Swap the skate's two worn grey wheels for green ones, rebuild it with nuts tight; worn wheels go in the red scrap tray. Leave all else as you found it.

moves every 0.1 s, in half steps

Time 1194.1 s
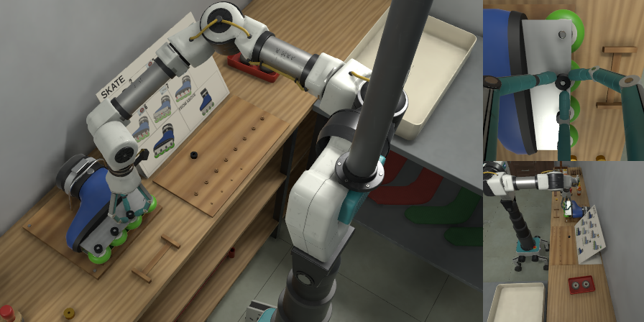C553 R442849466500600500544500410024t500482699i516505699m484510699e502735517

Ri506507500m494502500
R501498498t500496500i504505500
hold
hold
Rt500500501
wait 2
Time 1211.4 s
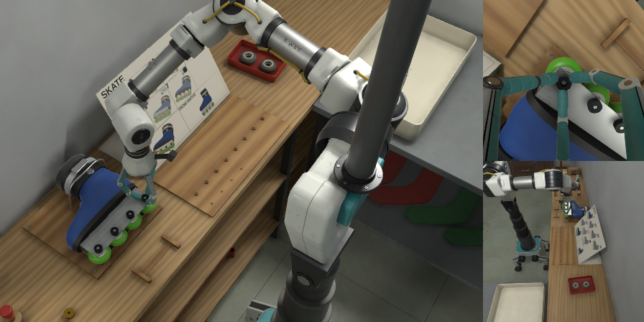C553 R450849480500600500452500412018t500485699i514508699m486506699e509727525

R502498497500454500500t500498500i501501500m498500500
R501498498500384500500i501501500m499500500
R501500498500358500500i501501500
R500498496500352500500
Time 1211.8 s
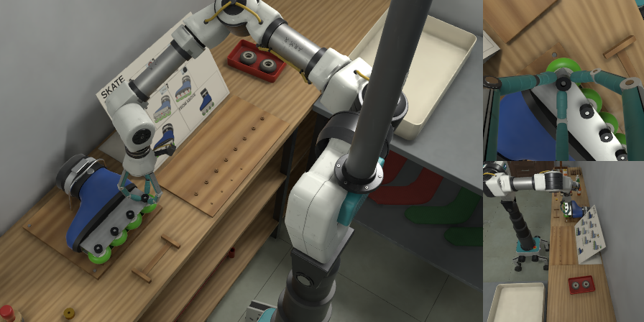C553 R451848480500600500494500400022t500483699i515509699m484507700e510729527

R499498497501352498500t500501500e505518508
R499498497500352500500i501501500m499501500
R501498498500352500500
R502498497500352500500t500499500m499501500
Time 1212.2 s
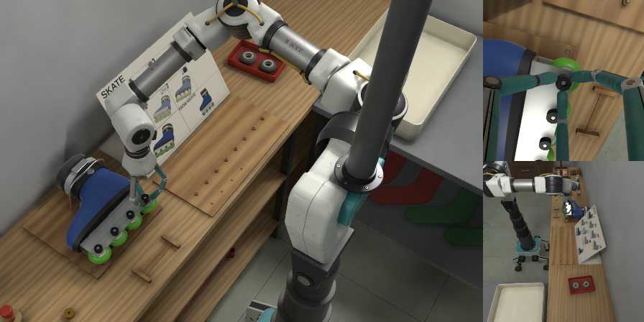C553 R450848480500600500574500432023t500483699i516510699m483508700e511732528

R502498497500352500500i501500500m499501500e504512505
R500498496500350500500t500499500
R499496497500350500500
R501496498500352500500t500499501m500501500
